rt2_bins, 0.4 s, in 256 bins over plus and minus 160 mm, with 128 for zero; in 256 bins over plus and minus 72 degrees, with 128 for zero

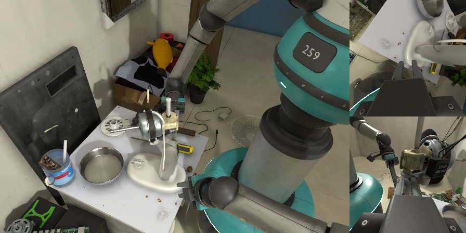R 221 -215 209, 45 89 -6, 89 -45 0, 15. L 238 -75 106, 12 -56 -82, -13 -83 54, 20. Camera 431 223 752, -32 -64 -70, -92 40 6

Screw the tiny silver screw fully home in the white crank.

0 126 129 128 128 128 90 208 128 128 128 128 128 128 192
